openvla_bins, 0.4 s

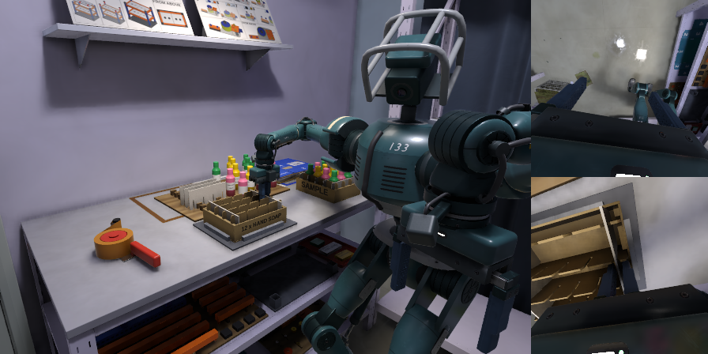R -3 78 1209, -1 95 30, 75 -19 63, 13. L 215 161 406, 0 96 29, -46 -26 85, 110. Base. Camera 512, 0 -96 -29

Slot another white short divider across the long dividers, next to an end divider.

126 97 120 129 131 130 29 128 128 128 128 128 128 255 128 128 128
